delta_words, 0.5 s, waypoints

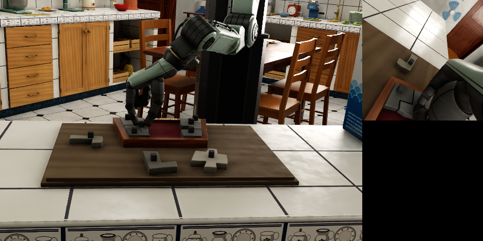R -77 356 1078, -3 100 0, -100 -3 -1, 1, tips 19 43 149, 21 72 150, 8 53 76, -13 52 68. Base. Camera 1325, 2 31 95, 100 -6 0

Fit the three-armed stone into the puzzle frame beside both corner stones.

R left 5 up 16 near 3 open 5t500496500i499505500m500500500r500498500 B500500500
